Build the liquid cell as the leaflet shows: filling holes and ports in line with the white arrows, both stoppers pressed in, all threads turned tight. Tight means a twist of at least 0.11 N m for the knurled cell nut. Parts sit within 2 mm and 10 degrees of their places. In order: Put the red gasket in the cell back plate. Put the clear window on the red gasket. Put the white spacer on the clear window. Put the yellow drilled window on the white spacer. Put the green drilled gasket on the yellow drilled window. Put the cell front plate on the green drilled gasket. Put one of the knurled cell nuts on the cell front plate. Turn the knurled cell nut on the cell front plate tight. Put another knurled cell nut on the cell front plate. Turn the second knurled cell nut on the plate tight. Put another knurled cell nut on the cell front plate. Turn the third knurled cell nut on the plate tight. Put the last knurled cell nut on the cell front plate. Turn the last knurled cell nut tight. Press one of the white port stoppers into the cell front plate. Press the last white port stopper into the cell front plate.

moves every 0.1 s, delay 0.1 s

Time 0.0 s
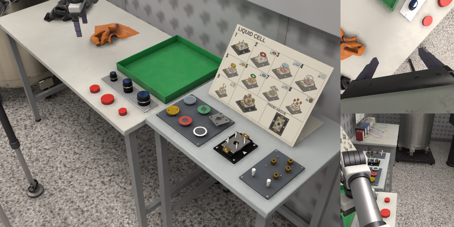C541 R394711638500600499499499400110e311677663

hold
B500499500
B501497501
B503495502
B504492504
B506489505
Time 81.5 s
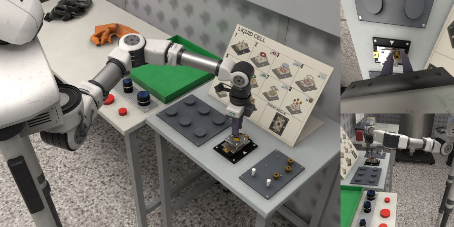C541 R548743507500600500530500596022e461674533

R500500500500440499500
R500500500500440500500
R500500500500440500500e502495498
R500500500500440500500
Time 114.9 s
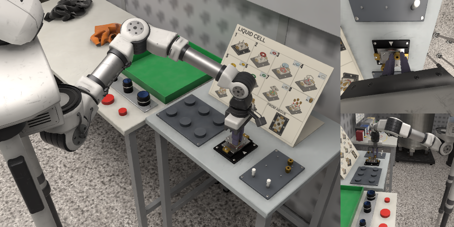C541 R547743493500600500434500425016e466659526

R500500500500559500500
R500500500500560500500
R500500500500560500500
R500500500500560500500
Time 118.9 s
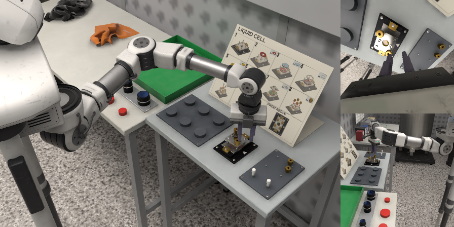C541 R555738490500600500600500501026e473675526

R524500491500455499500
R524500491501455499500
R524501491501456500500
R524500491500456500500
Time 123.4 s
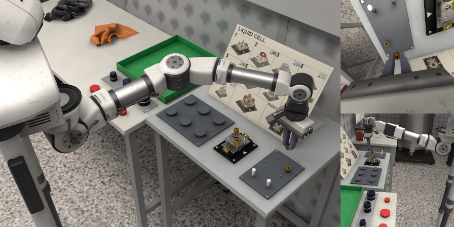C541 R582735482501600500432500573015e492672505

R462500519500459501500e469490537
R461500519500458501500e468489534
R461500519500457500500
R461500519500457500500
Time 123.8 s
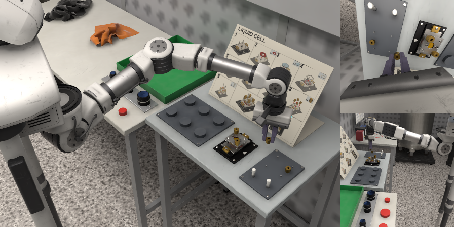C541 R567735489500600500403500525015e479667519

R461501519500458501500
R462501519499459501500
R464500518500460500500
R468500516500465500500
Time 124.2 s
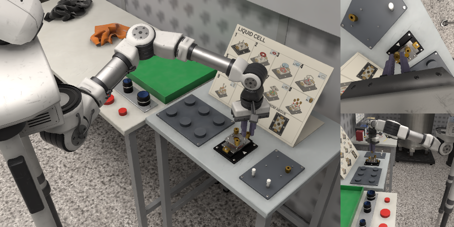C541 R551736496500600500405500467015e465660527

R473500513500471501500
R481505509500479501500
R488509506500486500500
R494511503
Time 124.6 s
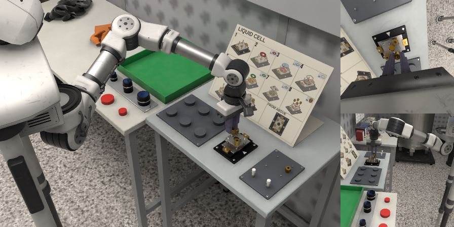C541 R541737500500600500424500435015e458656530

R498509501500498500500
R500506500
hold
hold
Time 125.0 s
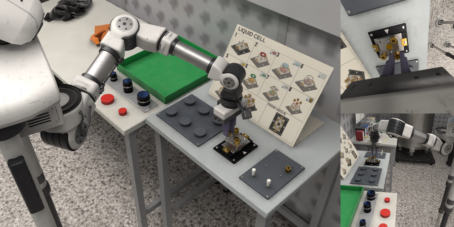C541 R540740501500600500426500433015e457657530

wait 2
R500502500
R500504500
R500506500
R500506500
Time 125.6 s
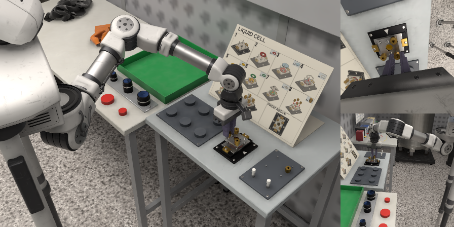C541 R540741501500600500426500433015e458658530

R500505500
R500504500
hold
hold
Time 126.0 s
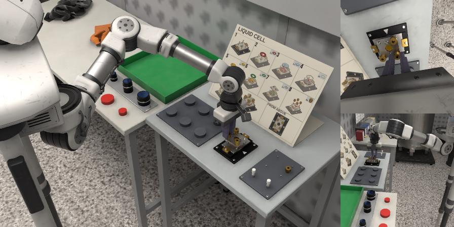C541 R540742501500600500426500433015e458659530

R501502500499523500500
R501502499499545500500
R501502499499558500500
R500502499500559500500
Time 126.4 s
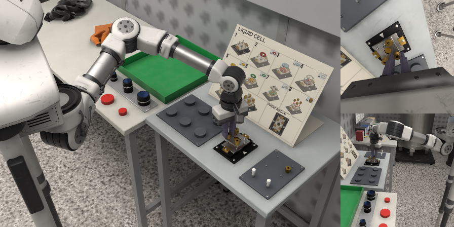C541 R540742501500600500403500475015e458662532

R500502499499560500500
R500502499499560500500
R500502499499560501500
R500502499500560500500
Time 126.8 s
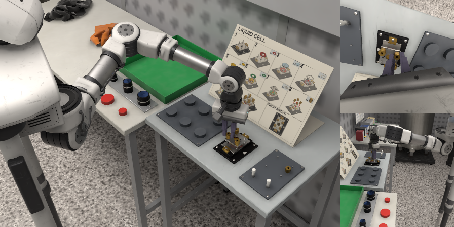C541 R540742501500600500416500554015e457666533

R499502499500559500500
R499501500500559500500
R499501500500560501500
R499501500500560501500
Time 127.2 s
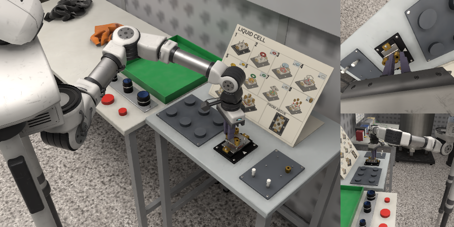C541 R540742501501600500482500598015e457670534

R499501500500560501500
R499501500500559501500
R499501501500559501500
R499501501500559501500
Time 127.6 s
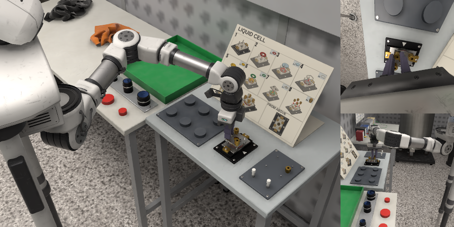C541 R540743500500600500560500580015e457673535

R499501501500559501500
R499501501500559501500
R500501502500559501500
R500501502500558500500
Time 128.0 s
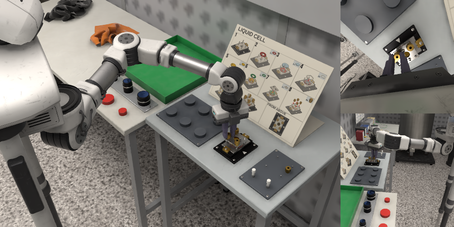C541 R540743500500600500599500510015e457676536

R500501502500558500500
R500501502500559500500
R501501502500559500500
R501501502500559500500
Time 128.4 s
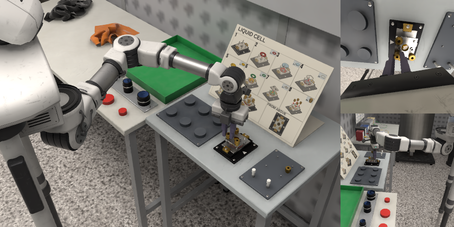C541 R540743500500600499575500434015e456679536

R501501502501559500500
R501501501501559500500
R502501501500558500500
R502501501500555500510
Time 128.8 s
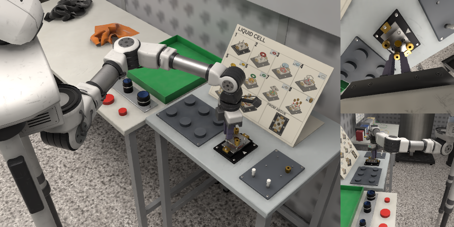C541 R540743501500600500504500400015e456680536

R502500501500536500507
R502500501500515499500
hold
R500500500500496500500
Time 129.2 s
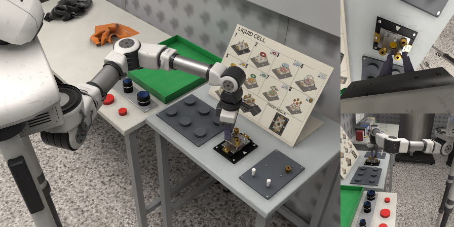C541 R540743501500600500472500404022e456681536

R500500499500478500500
R500500499500458500500e500500500
R500500500500446500500
R500500500500443500500
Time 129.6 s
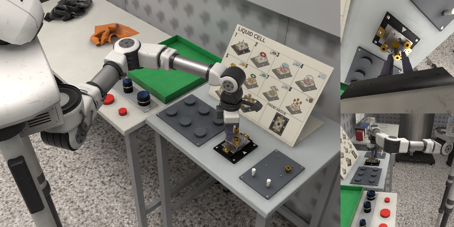C541 R540743501500600500519500402022e457681536

R500500500500442500500
R500500500500443500500
R500500500500443500500
R500500500500443500500
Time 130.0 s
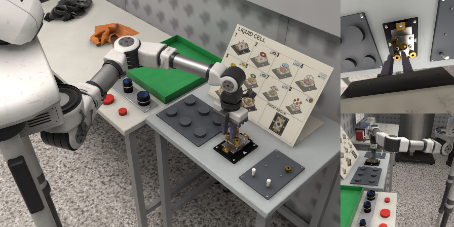C541 R540743501500600500584500445022e457679536

R500500500500443500500
R500500500500443500500
R500500500500443500500
R500500500500443500500
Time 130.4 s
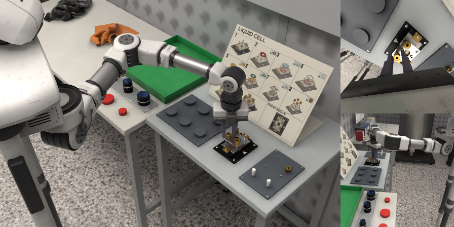C541 R540743501500600500598500521022e457676536

R500500500500442500500e501497499
R500500500500442500500
R500500500501443500500
R500500500501443500500
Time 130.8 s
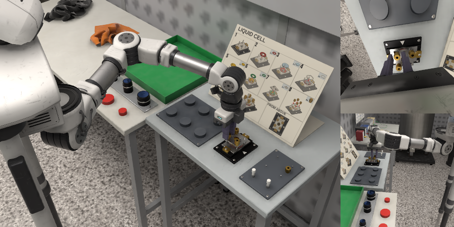C541 R540743501500600500553500585022e457674535

R500500500500443500500
R499501500500443500500
R500500501500443500500
R500500500501443499500
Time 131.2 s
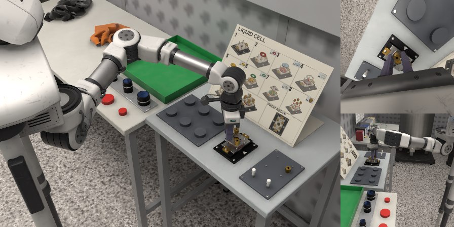C541 R540743501500600500476500597022e457671535

R500500500500443500500
R500500499500443500500
R500500500500443500500
R499500500501443500500
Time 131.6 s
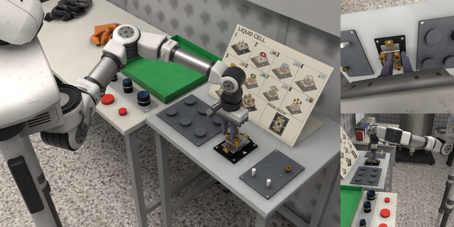C541 R540743501500600500414500551022e457667533

R500500500500443500500e501492497
R500500500500443500500
R500500500500443500500
R500499500501443500500
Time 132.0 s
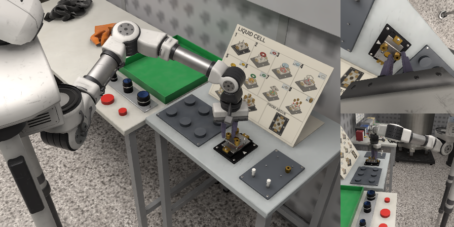C541 R540743501500600500403500474022e457663532

R500500500501443500500
R500500500500446500500
R500500500500464500500
R500500500
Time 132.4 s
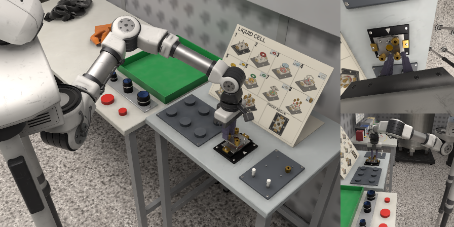C541 R540743501500600500442500419022e458658530

hold
R500500500500500500486
hold
R500500500
hold
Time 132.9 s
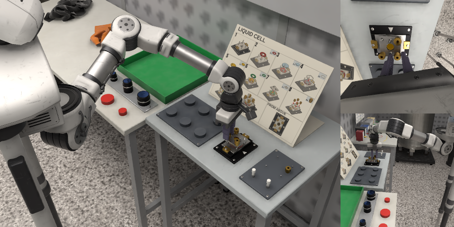C541 R540743501500600500444500417018e458657530

hold
hold
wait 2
R500500500500523500500
R500500500500547500500
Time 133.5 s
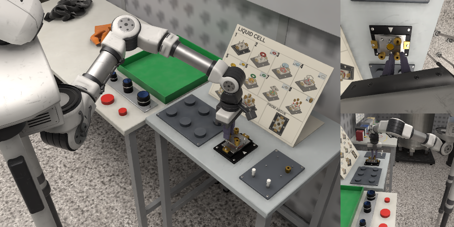C541 R540743501500600500436500423016e458658530

R500500500500560500500e498517508
R500500500499560500500
R500500500499560500500
R500500500500560500500
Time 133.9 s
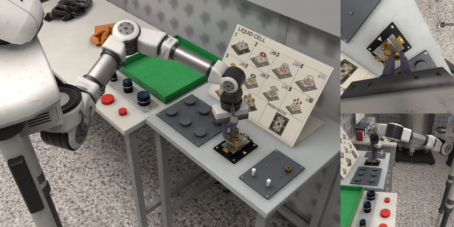C541 R540743501500600500400500496016e457664533

R500500500500560500500
R500500500500560500500
R500500500500560500500
R500500500500560501500
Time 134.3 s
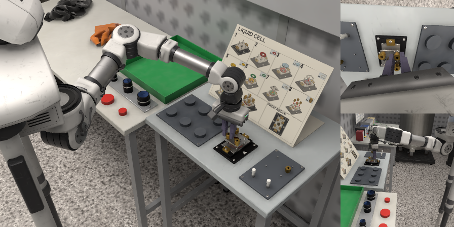C541 R540743501500600500430500571016e457668534

R500500500500560501500
R500499500500560500500
R500499500500560500500
R500499501500560500500
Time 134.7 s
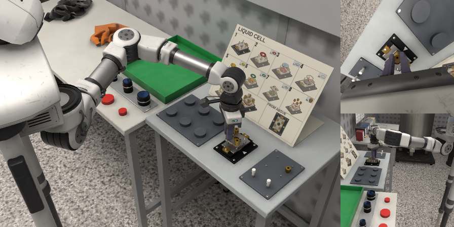C541 R540743501500600500506500600016e457672535

R500499501500560500500
R500499501500560501500
R500499501500560501500
R500499501500560501500
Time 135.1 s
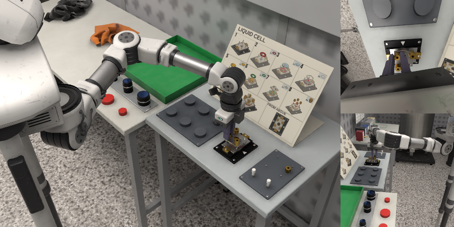C541 R540743501500600500578500563016e457675535

R500499501500560500500
R500499501499560500500
R500499501500560500500
R500499501500560500500
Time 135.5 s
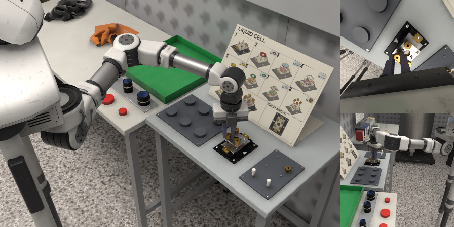C541 R540743501500600500599500485016e456678536

R500499501500560500500
R500499501500556500510
R501499501500537500507
hold
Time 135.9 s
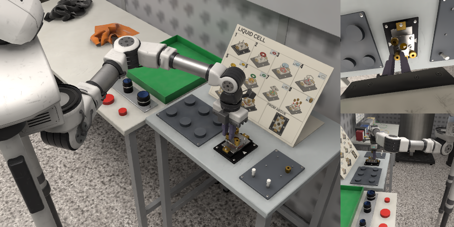C541 R540743501500600500564500423021e456679536

R500499500500503500500
R500500499500496500500
R500500500500477500500
R500500500500455500500e500500500
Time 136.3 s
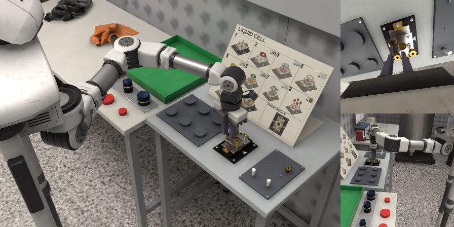C541 R540743501500600500570500429023e457679536

R499500500500443500500
R500501500500440500500
R500500500500440500500
R500500500500440500500
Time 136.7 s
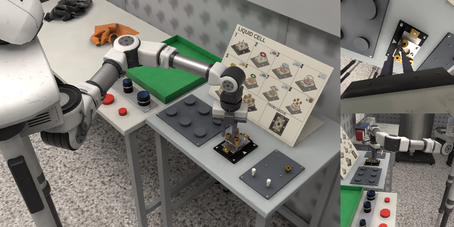C541 R540743501500600500600500502023e457678536

R500500500500440500500
R500500500500440500500
R500500500500440500500
R500500500500440500500
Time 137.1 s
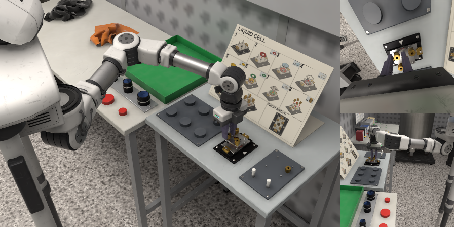C541 R540743501500600500565500576023e457675536

R500500500500440500500
R500500500501440500500
R500500500501440500500
R500500499500440500500
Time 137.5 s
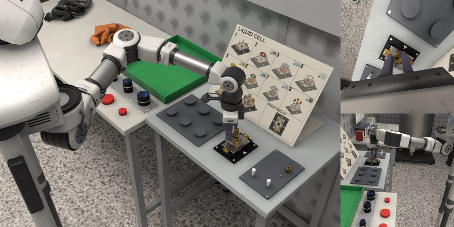C541 R540743501500600500488500599023e457671535

R500500500500440500500
R499500500500440500500
R500499500500440500500e500493498
R500500500500440500500
